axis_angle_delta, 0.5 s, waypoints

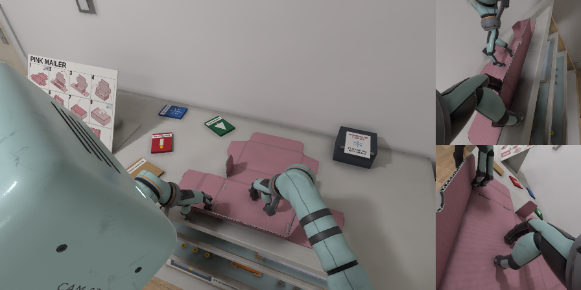R 543 -80 15, 1 0 -100, 56 83 1, 36, tips 13 15 104, 17 63 105, 3 63 105. L 438 74 19, 8 -6 -99, -77 63 -10, 45, tips 12 -11 104, 17 -68 105, 3 -68 105. Base. Camera 41 -171 691, 68 30 -67, 38 -92 -3

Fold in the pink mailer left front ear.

right position: 0.0 -0.1 -0.9; rotation: -0.59 0.80 0.13 0.4; gripper: 3.7; thumb: -0.1 0.0 0.0; index: 0.0 0.1 0.0; middle: 0.0 0.1 0.1
left position: 0.4 -0.1 -0.2; rotation: 0.36 0.93 -0.07 0.2; gripper: 4.4; thumb: 0.0 0.0 0.0; index: 0.0 0.0 0.0; middle: 0.0 0.0 0.0
base: 0.0 0.0 0.0
